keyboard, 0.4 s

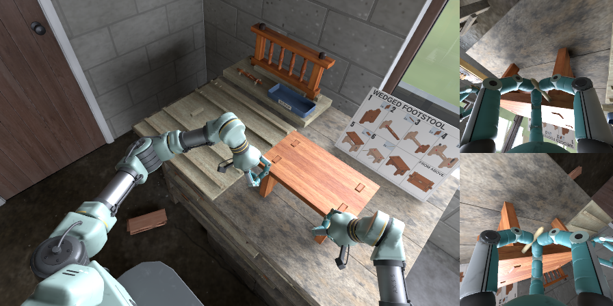R 303 799 354, -23 88 42, -63 -47 62, 5, tips 0 -14 132, 9 6 131, -6 5 132. L 119 802 531, 46 87 -18, -62 45 64, 8, tips 0 13 132, 10 -6 132, -10 -6 132. Base. Camera 1790, 2 78 63, 100 -2 0

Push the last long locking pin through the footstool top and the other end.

R> a11 s8 i2 e1 j1 z27 thumb 0 -12 3 index 12 7 3 middle -16 9 3 L> a8 s10 k2 l2 z9 thumb 0 7 2 index 5 -4 0 middle -4 -5 1
